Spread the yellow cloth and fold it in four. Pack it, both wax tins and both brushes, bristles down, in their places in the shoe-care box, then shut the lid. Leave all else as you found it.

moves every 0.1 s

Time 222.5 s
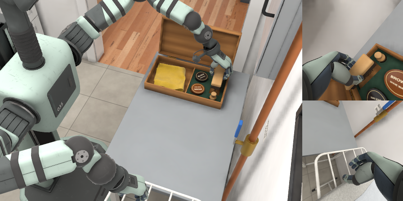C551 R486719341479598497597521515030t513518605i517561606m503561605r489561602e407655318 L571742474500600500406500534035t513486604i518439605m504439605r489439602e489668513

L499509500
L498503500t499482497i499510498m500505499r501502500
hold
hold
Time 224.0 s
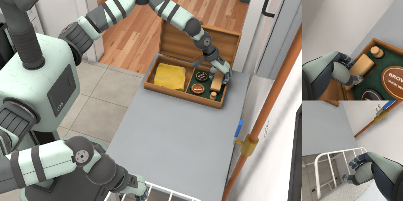C551 R486719341479598497597521515030t513518605i517561606m503561605r489561602e407655318 L571750475500600500406500534035t512486605i517439605m504438605r490439602e491672513

L499504500
hold
hold
hold
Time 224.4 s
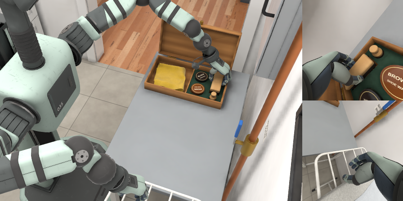C551 R485719341479598497597521515030t513518605i517561606m503561605r489561602e407655318 L571751475500600500406500534035t512486605i517439605m504438605r490439602e491672513

L498498500t500491499i500505499m500503499r500502500e501505502
L497498500t500499500i500501500m500501500r500501500e500503502
L497498501t500501500i500499500m500499500r500499500
L497497500i500499500
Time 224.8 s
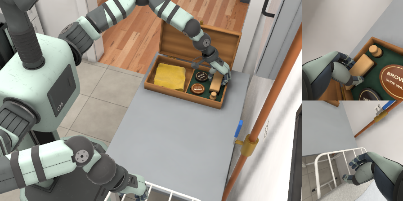C551 R485719341479598497597521515030t513518605i517561606m503561605r489561602e407655318 L571750475500600500406500534038t512488605i517438605m503438606r490438603e491673514

L498494500t500500499i500499500m500498500r500498500
L498489501t500501500i500499500r500498500
L496480502500503499500t500504500i500495500m500495500r500495500
L492472503501507499500i500494500m500494500r500493500
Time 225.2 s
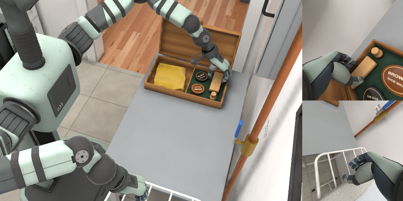C551 R486719341479598497597521515030t513518605i517561606m503561605r489561602e407655318 L570745476501600500407501537044t512490605i517434605m503434606r490434603e489671515

L485465506502514498500t500502500i500495500
L480460509503521497500
L475458511503526496500
L474457512503528496500
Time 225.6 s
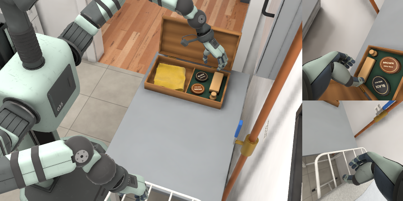C551 R485719341479598497597521515030t513518605i517561606m503561605r489561602e407655318 L562728479506600503423503564048t512491605i518431605m503431606r490430603e480665523

L473456512503529496500
L473456512504529496500e481490510
L473456512504528496500
L474457513504528496500
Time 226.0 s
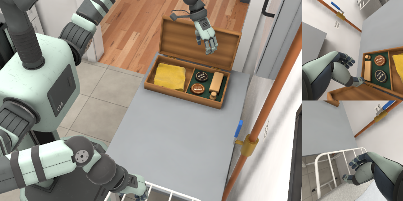C551 R485719341479598497597521515030t513518605i517561606m503561605r489561602e408655318 L551710485515599504456503590048t512491605i518431605m503431606r490430603e471661529

L477460517503529497500
L482464522503529498500
L491472533502529498500
L500480542501528499500
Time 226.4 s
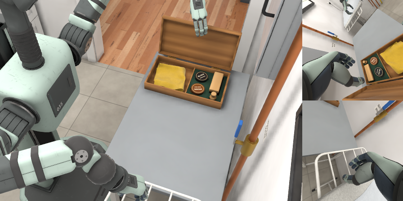C551 R485719341479598497597521515030t513518605i517561606m503561605r489561602e408655318 L545697496520598500497501600048t512491605i518431605m503430606r490430603e468652524

L507487547500528500500
L509490545500526500500
L506493536500520500500
L502495524501513500500
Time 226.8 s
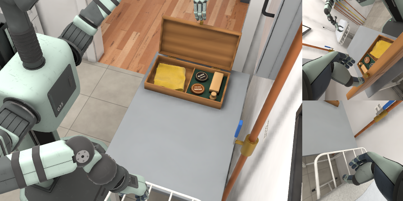C551 R486719341479598497597521515030t513518605i517561606m503561605r489561602e408655318 L549693513519598494530500596048t512491605i518431605m503430606r490430603e480655513

L499497513501507500500
hold
hold
hold
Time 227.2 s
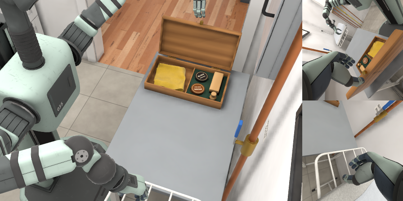C551 R485719341479598497597521515030t513518605i517561606m503561605r489561602e407655318 L549693515519598494533500594048t512491605i518431605m503430606r490430603e484658512

hold
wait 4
L498499498
hold
hold
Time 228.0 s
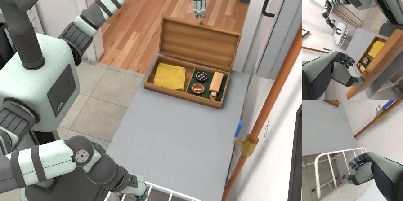C551 R485719341479598497597521515030t513518605i517561606m503561605r489561602e408655318 L549693515519598494533500594048t512491605i518431605m503430606r490430603e483658512

L498500500
hold
Lt500497500i500502500m500502500r500501500
L499503499t500494500i500505500m500505500r500505500
L499508498m500505500
L500513498t500495500i500505500m500506500r500505500
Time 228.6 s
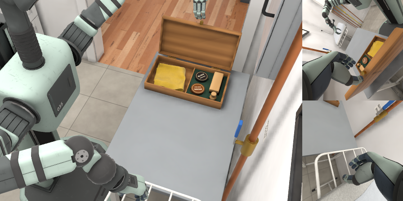C551 R485719341479598497597521515030t513518605i517561606m503561605r489561602e408655318 L549695514519598494533500594039t512486605i517435605m503435606r490434603e483658513

L501516498t500496500i500505500m500505500r499505500
L502518498t500499500i500501500m500501500
L502518498t501491498i500505499m500503499
L501515498t500499500i500501500m500501500
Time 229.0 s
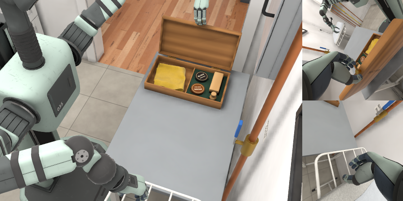C551 R486719341479598497597521515030t513518605i517561606m503561605r489561602e408655318 L551703514519598494533500594029t513481604i517440605m503439605r489438603e483660514

L500511499t500496500i500502500m500502500
Lt500502501i500499501m500500501
L499501499m500499500
Lm500499500
hold
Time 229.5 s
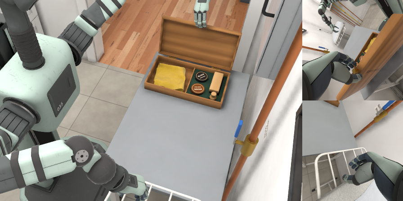C551 R485719341479598497597521515030t513518605i517561606m503561605r489561602e408655318 L551705514519598494533500594030t513482605i517439606m503439606r489438603e483660515

Lt500498500i500503500m500503500r500503500
Lt500494500i500507500m500506500r500506500
Lr500506500
Lt500495500i500507500m500506500r500506500
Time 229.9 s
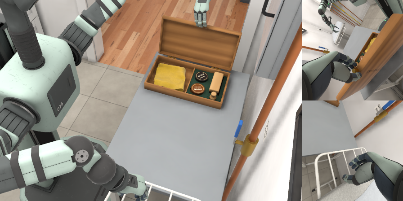C551 R485719341479598497597521515030t513518605i517561606m503561605r489561602e408655318 L551705514519598494533500594020t513477605i517445606m503444606r489444603e483660515

Lt500496500i500502500m500506500r500506499
Lt500495500i500502499m500506500r500506500
Lt500495500i500501499m500506500r500506500
Lt500497499i500505499m500502499r501506500
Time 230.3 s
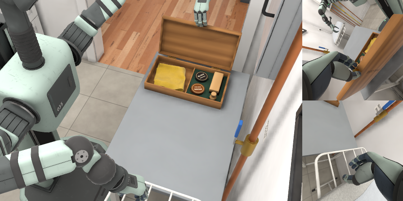C551 R485719341479598497597521515030t513518605i517561606m503561605r489561602e407655318 L551705513519598494533500594014t513474605i517446605m503448607r489451603e483660515

Lt500491497i500508498m500503498
Lt501485494i500510497m500505497
L498499498t501483494i500510497m500507497r500501500
L495498490504500499500
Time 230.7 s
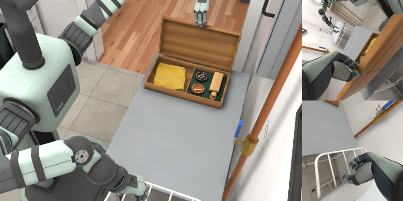C551 R486719341479598497597521515030t513518605i517561606m503561605r489561602e408655318 L551705513519598494533499594010t514472604i518450605m503449606r490455602e483660515

L492497480509500497500
L488498470514500495500r500501500
L485499463517500494500
L485502461518500494500
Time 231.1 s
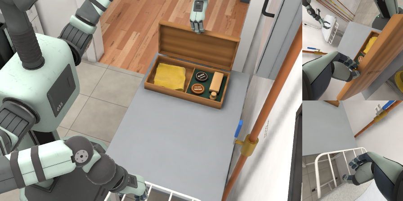C551 R485719341479598497597521515030t513518605i517561606m503561605r489561602e408655318 L546704500526596514532478592009t514472604i518450605m503449606r490455602e475647511

L485506462518500494500
L485509463518500494500e488480480
L486512465518501494500
L486515466518501494500
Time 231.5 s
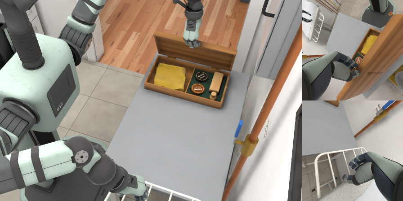C551 R485719341479598497597521515030t513518605i517561606m503561605r489561602e408655318 L541707485535586538529452583007t514470604i518450605m503451605r490456602e468638503

L486519466518500494500t499486495i499511496
L487522468517500494500
L488524470517500494500
L489527472517500494500
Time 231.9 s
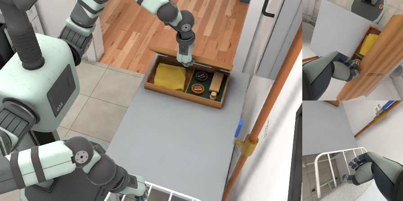C551 R485719341479598497597521515030t513518605i517561606m503561605r489561602e408655318 L536716472542570558523430567007t513469604i517450605m503451605r490456602e468634489

L490530474518500494500
L491532476518500494500
L492533479517500494500e517515449
L493535482517501494500e517521449
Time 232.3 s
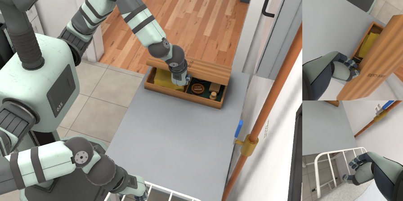C551 R485719341479598497597521515030t513518605i517561606m503561605r489561602e408655318 L533729462547548574516413547007t513469604i517450605m503450605r490456602e473637468

L494536485517501494500
L496534488515500495500t501486495
L497531492513500496500
L498524495510500496500
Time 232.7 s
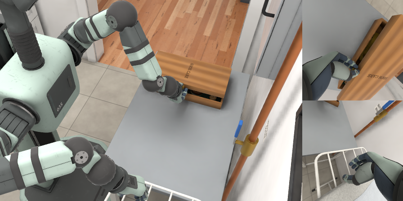C551 R485719341479598497597521515030t513518605i517561606m503561605r489561602e408655318 L531743457550528582510404526004t513467603i517453604m503448606r490456602e478648447

L499516498507500497500i500506498m501509496r500501500
L500510499504500498500
L500507500503500499500e507511496
L500505500e508509501
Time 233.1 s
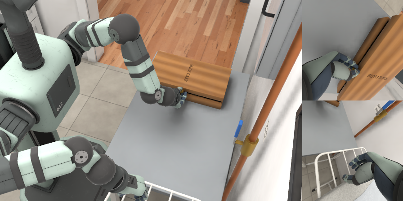C551 R485719341479598497597521515030t513518605i517561606m503561605r489561602e408655318 L530747457550521584507402520004t513467603i518454604m503448606r490456602e480655441

L500504501501500500500e507507502
L500503501501500499500e504506499
L500502501501500499500m501511496
L500502501
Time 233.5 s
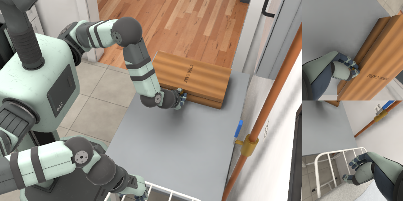C551 R485719341479598497597521515030t513518605i517561606m503561605r489561602e408655318 L530749457550518584506402518003t513467603i518454604m503448607r490457602e482658440

L500502501501501500500
L500503501
L501503501501500499500e505507500
L501503501501500499500e507508502
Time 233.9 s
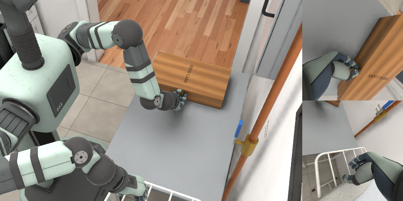C551 R485719341479598497597521515030t513518605i517561606m503561605r489561602e408655318 L530750456551516585505401516004t513468604i518455604m503449607r490457602e482659440

L500504501501500500500t502486495i499503499e507508502
L500504501501500500500
L501504501
hold
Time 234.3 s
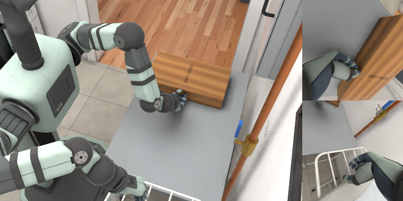C551 R485719341479598497597521515030t513518605i517561606m503561605r489561602e408655318 L530750456551514585505401514004t514470604i518456604m503451606r490457602e484662439

hold
Lt501488495i500501500m500505497
L501502501t500496499i500501500m500502499
L501501501t500501500i500499500m500499500
L500500501r500499500
L499499499t499500500i500498500m500498500r500498500
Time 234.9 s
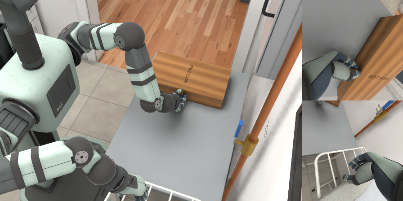C551 R485719341479598497597521515030t513518605i517561606m503561605r489561602e408655318 L530750456551515585505401514008t514472605i518454604m503450606r490456602e484662439

L496499495t499500500
L493496490498500500500t499502500i500497500m500497500r500496500
L491492487497500501500t499506499i500492500m500493500r500492500
L490485487493500502500t499509500i500488501m500491500r500486500
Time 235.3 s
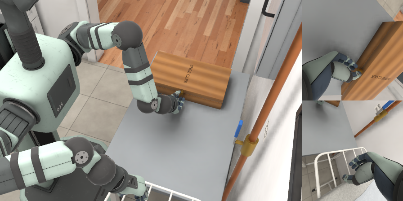C551 R485719341479598497597521515030t513518605i517561606m503561605r489561602e407655318 L528748451551518584506402517016t513476604i518449604m503445606r490450602e482660439

L491478489490500504500t499507500
L492472491487500505500m500497499
L493470492485500505500t500501500
L493469492485500505500i500499500
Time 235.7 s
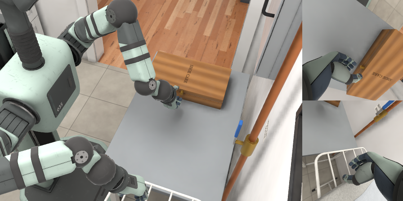C551 R485719341479598497597521515030t513518605i517561606m503561605r489561602e408655318 L525737447549537579513408536028t513481605i518441605m503441605r490440602e478647449

L493469491485500506500
L494470491485499505500e494482535
L495472493486499505500
L496479495490500504500
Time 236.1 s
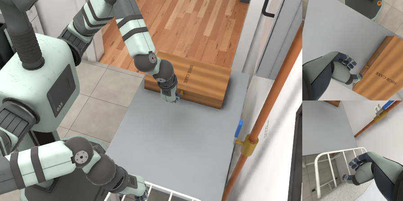C551 R485719341479598497597521515030t513518605i517561606m503561605r489561602e408655318 L522725443545556569519418554028t513481605i518441605m503441605r490440602e475639464

L497486497494500502500
L498493498497500501500
L499498500
hold
hold
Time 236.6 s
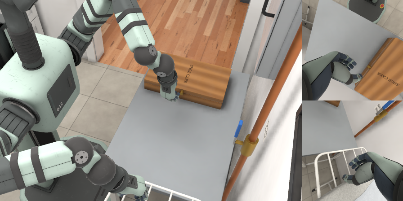C551 R485719341479598497597521515030t513518605i517561606m503561605r489561602e408655318 L522723442545559567521420557028t513481605i518441605m503441605r490440602e473637468

hold
hold
L500500503
hold
L500500503
